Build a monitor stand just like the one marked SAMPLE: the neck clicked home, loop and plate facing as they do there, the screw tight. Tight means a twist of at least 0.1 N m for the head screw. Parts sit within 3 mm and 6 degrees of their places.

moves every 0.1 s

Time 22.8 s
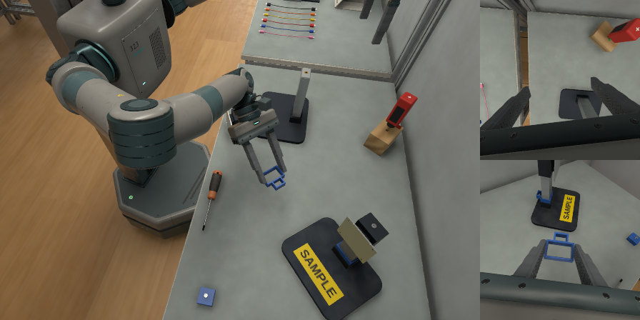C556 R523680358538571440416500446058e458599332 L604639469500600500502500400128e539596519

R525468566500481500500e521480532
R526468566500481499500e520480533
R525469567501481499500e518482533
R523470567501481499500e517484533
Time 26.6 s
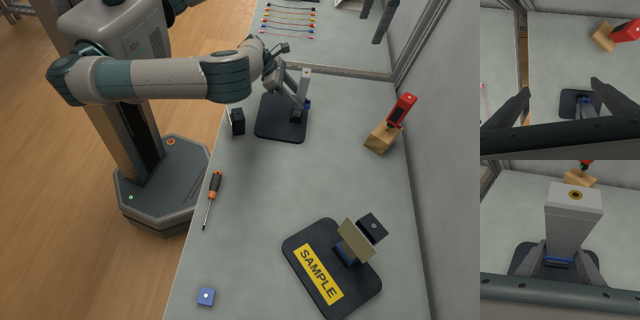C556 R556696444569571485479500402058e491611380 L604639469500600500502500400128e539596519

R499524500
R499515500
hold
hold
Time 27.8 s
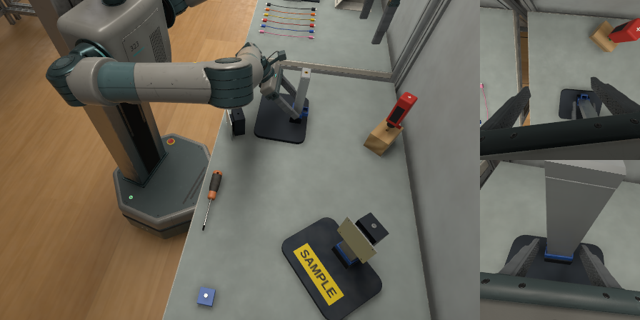C556 R554700444569571485479500402085e492615380 L604639469500600500502500400128e539596519

R475474505
R470469505500499502500e493475498
R465469504500497505500e491473495
R463469502500496509500e488470489
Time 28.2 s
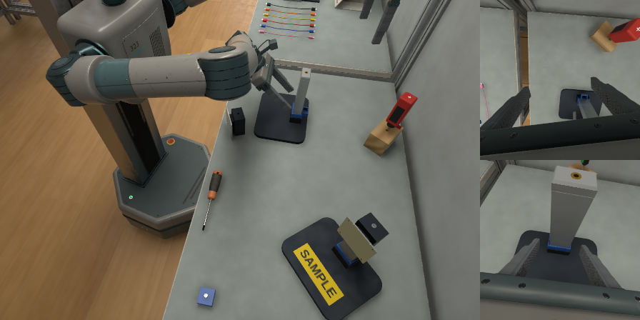C556 R544691446567573486480500402085e490608380 L604639469500600500502500400128e539596519

R460474499500493513500e486473482
R458479497500491517500
R455483493500490520500
R453487489500489522503
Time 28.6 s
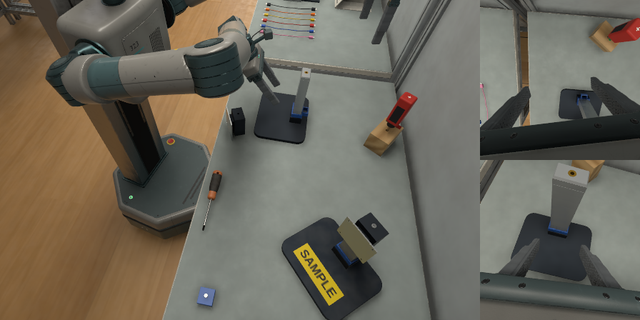C556 R531685445554583492490497401086e486599373 L604639469500600500502500400128e539596519

R452491485500489523500
R452494483500488523500
R452498481500488523500
R453502480500488524504
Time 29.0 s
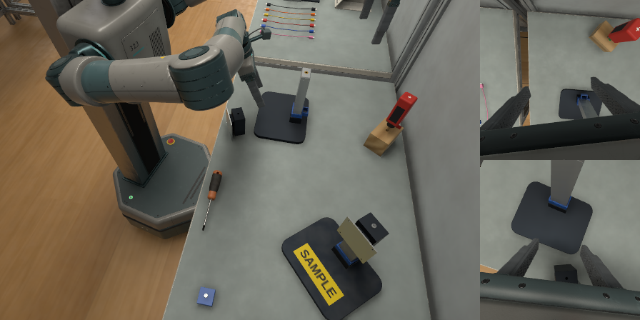C556 R517683440533594497504496400092e480597363 L604639469500600500502500400128e539596519

R455508480500488524500
R458513480500489523500e493516476
R463516483500490520500
R468517486500492517500
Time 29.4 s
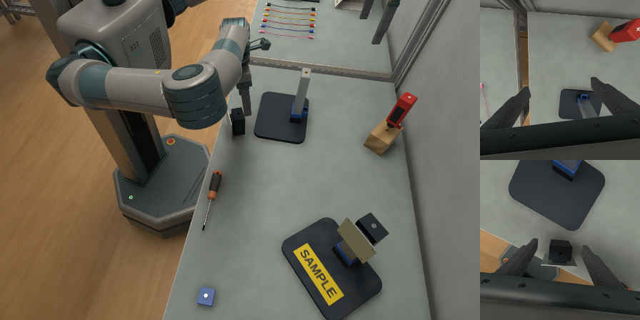C556 R504687434510599500517498401092e477600355 L604639469500600500502500400128e539596519

R476515491500494513500
R484513494500496509500
hold
R496504498
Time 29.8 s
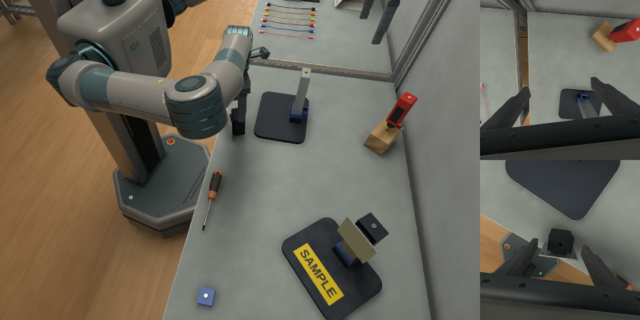C556 R499691432501600500521500402092e478605352 L604639469500600500502500400128e539596519

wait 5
R499500499
hold
hold
R499504499500499500500
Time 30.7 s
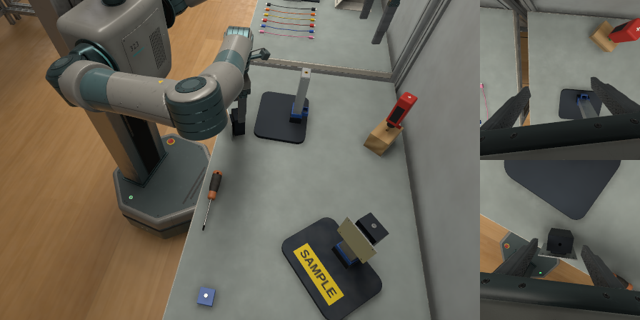C556 R499691432500600500521500402092e478605352 L604639469500600500502500400128e539596519

R499509500
R498518500
R498524500
R498526499
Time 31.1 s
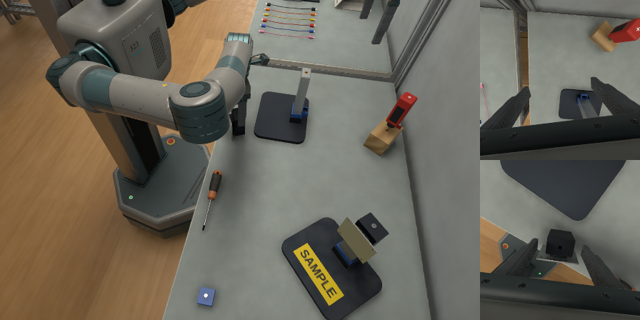C556 R499697432500600500522500402092e479609352 L604639469500600500502500400128e539596519

R499524499
R499517499
R499511500500500500460
R499505500500500500460
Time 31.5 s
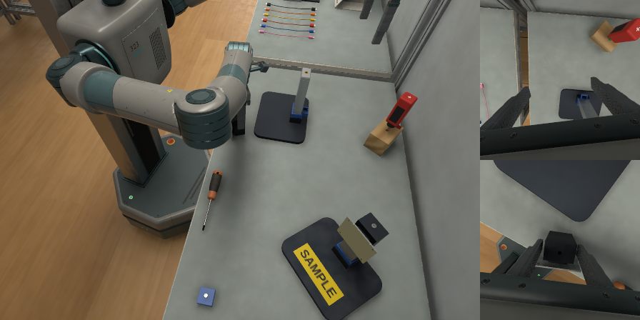C556 R499702432500600500522500402071e480613352 L604639469500600500502500400128e539596519

R499502499500500500460
R499500499500500500490
R499500499500500500490
R498500499500500500490
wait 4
R499497500
R499492500
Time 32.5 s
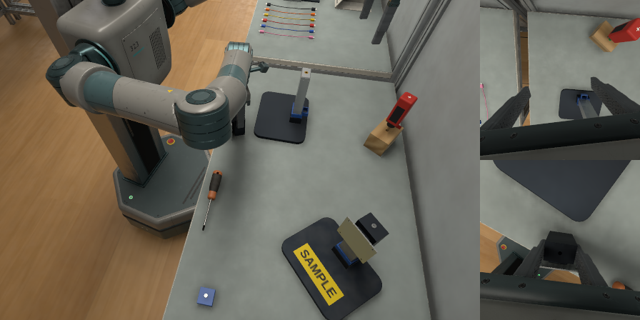C556 R499703432500600500522500402058e480613352 L604639469500600500502500400128e539596519

R502482500
R506471500
R513458502500501500500e495475504
R519449504500502500500
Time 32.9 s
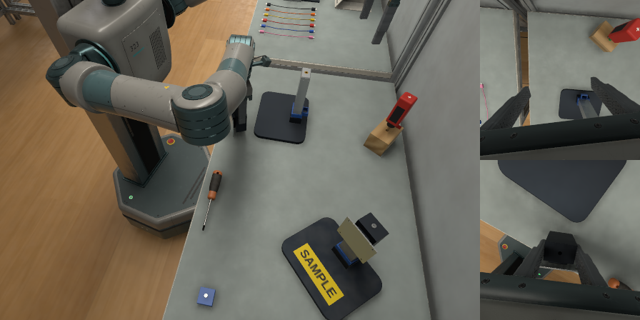C556 R501696432500600500522500402058e479609353 L604639469500600500502500400128e539596520

R527442507500505500500
R533439509500508499500
R539438511500512499500
R544439512500514499500
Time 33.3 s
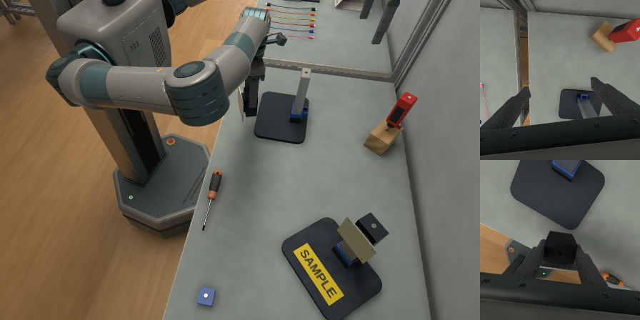C556 R511677434500600500514500401058e478599357 L604639469500600500502500400128e539596520

R548441512500517500500
R550444511500518500500
R552446511499518500500
R553449511499517499500
